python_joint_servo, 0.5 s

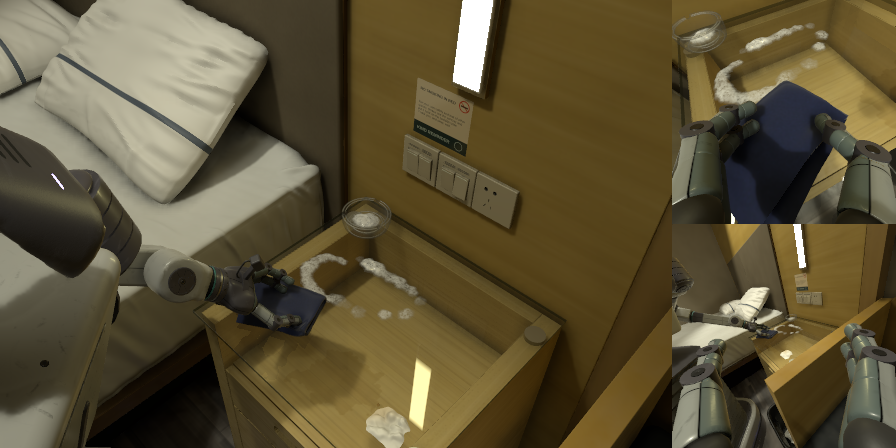R joints 48 29 -16 104 119 -80 42, 598 -64 315, -18 98 -7, 97 17 -18, 126, tips 0 -75 146, 12 74 147, -12 74 147. L joints -52 12 38 120 -109 10 -127, 300 543 33, 73 30 -61, 29 -95 -12, 63, tips 0 43 146, 12 -38 147, -12 -35 146. Torso joints 94. Camera 410 -212 904, -2 74 -67, 100 1 -1
right.servo_j([0.843, 0.510, -0.284, 1.817, 2.071, -1.401, 0.733])
right.gripper.move(0.126)
right.move_thumb(0.000, -0.075, 0.146)
right.move_index(0.012, 0.074, 0.147)
right.move_middle(-0.012, 0.074, 0.147)
left.servo_j([-0.913, 0.209, 0.658, 2.092, -1.900, 0.181, -2.219])
left.gripper.move(0.063)
left.move_thumb(0.000, 0.043, 0.146)
left.move_index(0.012, -0.038, 0.147)
left.move_middle(-0.012, -0.035, 0.146)
torso.move(0.094)

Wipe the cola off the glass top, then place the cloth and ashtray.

right.servo_j([0.841, 0.509, -0.285, 1.814, 2.071, -1.401, 0.730])
left.servo_j([-0.962, -0.020, 0.838, 2.302, -1.723, 0.376, -2.293])
left.gripper.move(0.099)
left.move_thumb(0.000, 0.059, 0.146)
left.move_index(0.012, -0.057, 0.147)
left.move_middle(-0.012, -0.058, 0.147)
torso.move(0.095)
